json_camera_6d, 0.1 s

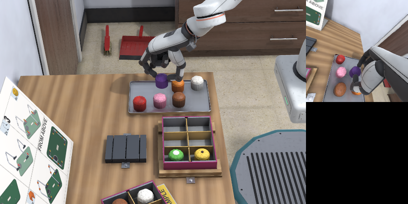R 30 -77 1606, -2 79 61, -92 -25 30, 19, tips 24 38 155, 24 95 157, 9 63 93, -14 58 83, -31 59 75. Camera 1051, -2 -76 -64
{"arm": {"position": [0.030, -0.077, 1.606], "rotation": [-0.387, 0.558, -0.734, -0.922, -0.251, 0.295], "gripper": 0.019, "thumb": [0.024, 0.038, 0.155], "index": [0.024, 0.095, 0.157], "middle": [0.009, 0.063, 0.093], "ring": [-0.014, 0.058, 0.083], "little": [-0.031, 0.059, 0.075]}}

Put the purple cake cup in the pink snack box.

{"arm": {"position": [0.037, -0.058, 1.556], "rotation": [-0.424, 0.557, -0.714, -0.905, -0.276, 0.323], "gripper": 0.005, "thumb": [0.024, 0.042, 0.154], "index": [0.024, 0.091, 0.155], "middle": [0.009, 0.063, 0.092], "ring": [-0.015, 0.060, 0.082], "little": [-0.030, 0.058, 0.075]}}
